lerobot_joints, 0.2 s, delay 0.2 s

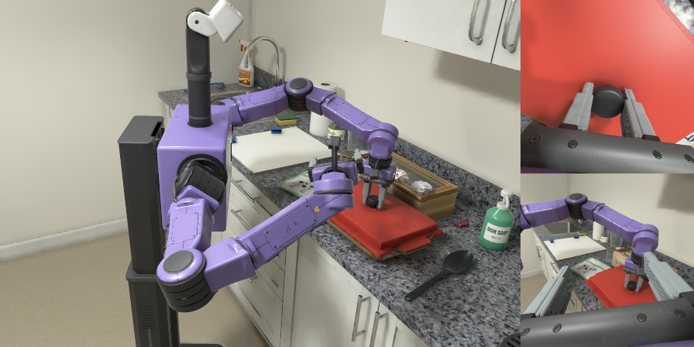R joints 145 97 51 129 150 57 -97, 398 -174 342, 18 98 -7, 95 -16 29, 94. L joints 107 15 68 73 82 95 -100, 572 52 101, 0 0 -100, -84 55 0, 38. Torso joints 779. Base. Camera 189 -1221 823, 2 89 -45, 100 -1 3
{"right_j1.pos": 145.2, "right_j2.pos": 97.0, "right_j3.pos": 50.6, "right_j4.pos": 128.7, "right_j5.pos": 150.0, "right_j6.pos": 56.7, "right_j7.pos": -96.7, "right_grip.pos": 100, "left_j1.pos": 107.3, "left_j2.pos": 15.5, "left_j3.pos": 68.4, "left_j4.pos": 72.8, "left_j5.pos": 82.4, "left_j6.pos": 95.3, "left_j7.pos": -99.7, "left_grip.pos": 41, "t1.pos": 779.2, "forward.pos": 0.0, "left.pos": 0.0, "turn_left.pos": 0.0}

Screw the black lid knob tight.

{"right_j1.pos": 145.2, "right_j2.pos": 97.0, "right_j3.pos": 50.6, "right_j4.pos": 128.6, "right_j5.pos": 150.0, "right_j6.pos": 56.7, "right_j7.pos": -96.7, "right_grip.pos": 100, "left_j1.pos": 107.3, "left_j2.pos": 15.4, "left_j3.pos": 68.2, "left_j4.pos": 72.7, "left_j5.pos": 82.6, "left_j6.pos": 95.2, "left_j7.pos": -106.9, "left_grip.pos": 0, "t1.pos": 779.2, "forward.pos": 0.0, "left.pos": 0.0, "turn_left.pos": 0.0}
